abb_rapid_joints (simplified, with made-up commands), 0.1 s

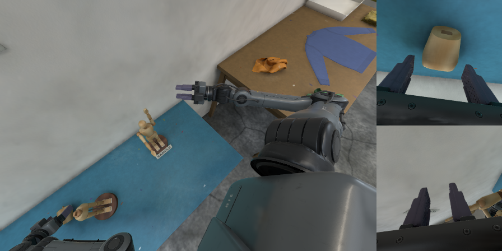R joints -50 55 24 126 1 14 -14, 446 -352 321, 88 47 -2, -20 33 -92, 34. L joints 37 -4 50 62 2 -73 -71, 643 416 49, 48 -22 -85, 41 91 -1, 81. Torso joints 359. Base. Camera 193 -50 810, 22 -34 -91, -83 -55 0
T_ROB_R: MoveAbsJ [-50.3,55.4,24.5,126.4,0.9,13.6,-14.1], v10, fine, tool0;
T_ROB_R: g_MoveTo 34.0;
T_ROB_L: MoveAbsJ [37.0,-4.5,50.2,61.8,1.6,-73.1,-70.9], v10, fine, tool0;
T_ROB_L: g_MoveTo 80.8;
Set_torso [358.9];
Set_base [0.0,0.0,0.0];

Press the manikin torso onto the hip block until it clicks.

T_ROB_R: MoveAbsJ [-50.2,55.4,24.4,126.4,0.9,13.6,-14.1], v10, fine, tool0;
T_ROB_L: MoveAbsJ [37.5,-3.3,50.1,56.8,1.2,-68.8,-70.8], v200, fine, tool0;
Set_base [-0.1,-0.2,0.0];
